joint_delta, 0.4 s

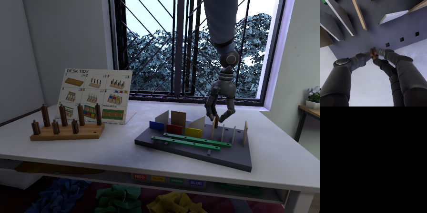R joints 95 41 -126 50 -66 27 38, 930 -619 76, -1 6 -100, 44 90 5, 9, tips 0 -18 176, 15 17 178, -15 9 178. Torso joints 727. Base. Camera 147 -626 367, 89 34 -31, 36 -93 1

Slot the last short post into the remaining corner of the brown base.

R506502501504494499500491t500506498i500494498m500498498 B500500500
